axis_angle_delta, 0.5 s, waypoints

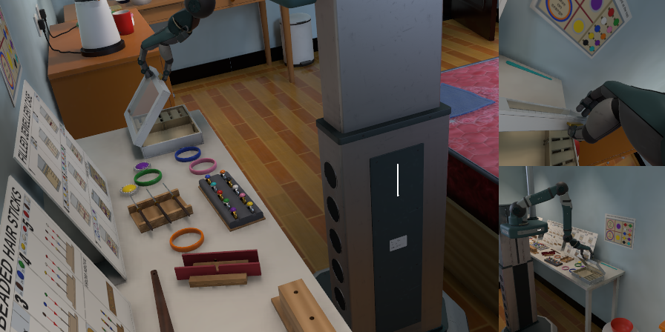R 349 414 175, 13 18 -97, 58 78 22, 31, tips 15 24 124, 21 70 125, 4 70 125. Base. Camera -1072 562 615, 85 -22 -47, -31 -94 -14

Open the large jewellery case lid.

position: 0.0 5.5 2.3; rotation: -0.80 0.56 0.19 17.5; gripper: 2.9; thumb: 0.0 0.1 0.0; index: 0.0 0.0 0.1; middle: 0.0 0.0 0.0
base: 0.0 0.0 0.0
